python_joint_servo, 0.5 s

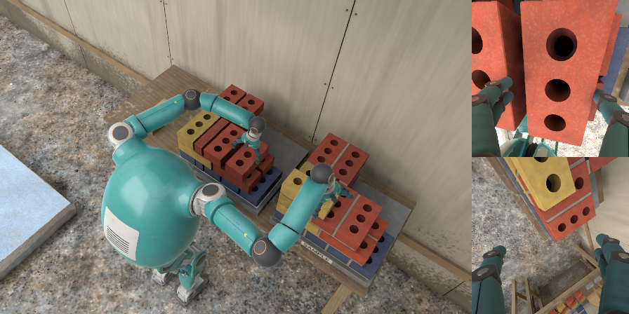R joints 101 134 -60 105 -79 97 -155, 308 -597 466, 26 -26 -93, 85 -39 35, 126, tips 0 -75 146, 12 74 147, -12 74 147. L joints 123 11 -85 66 -77 93 -11, 449 -121 244, 1 19 -98, -1 -98 -19, 115, tips 0 69 144, 12 -62 147, -12 -63 147. Torso joints 437. Base. Camera -492 -709 1704, 49 34 -80, 60 -80 4
right.servo_j([1.770, 2.334, -1.050, 1.832, -1.372, 1.696, -2.702])
right.gripper.move(0.126)
right.move_thumb(0.000, -0.075, 0.146)
right.move_index(0.012, 0.074, 0.147)
right.move_middle(-0.012, 0.074, 0.147)
left.servo_j([2.139, 0.192, -1.485, 1.152, -1.351, 1.626, -0.196])
left.gripper.move(0.115)
left.move_thumb(0.000, 0.069, 0.144)
left.move_index(0.012, -0.062, 0.147)
left.move_middle(-0.012, -0.063, 0.147)
torso.move(0.437)
base.move(0.000, 0.000, 0.000)

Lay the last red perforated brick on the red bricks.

right.servo_j([1.771, 2.334, -1.046, 1.834, -1.371, 1.699, -2.700])
left.servo_j([2.133, 0.225, -1.487, 1.194, -1.351, 1.627, -0.188])
left.gripper.move(0.103)
left.move_thumb(0.000, 0.059, 0.147)
left.move_index(0.012, -0.063, 0.147)
left.move_middle(-0.012, -0.064, 0.147)
